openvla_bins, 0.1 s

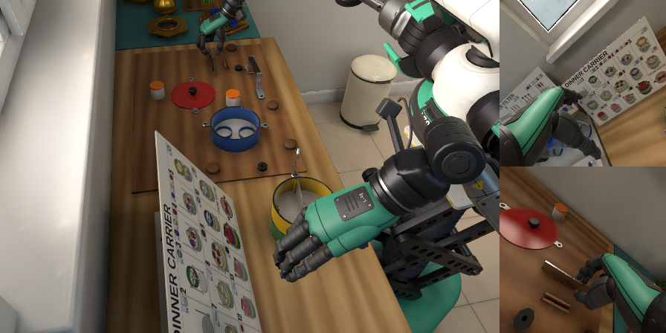R -127 -391 1370, -2 68 73, -98 11 -13, 18, tips 15 30 124, 24 63 125, 6 63 125, -10 40 66, -21 39 59. L 101 114 557, -2 67 74, 98 -12 14, 96, tips 15 12 123, 21 -106 124, 4 -106 125, -13 -107 122, -28 -104 102. Base. Camera 802, 2 -67 -74

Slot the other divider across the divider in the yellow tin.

128 129 129 128 128 128 48 128 128 128 128 128 128 128 128 128 128 128 128 128 128 128 128 128 128 128 128 128 255 128 128 128 128 128 128 128 128 128 128 128 128 128 128 128 128 128 128
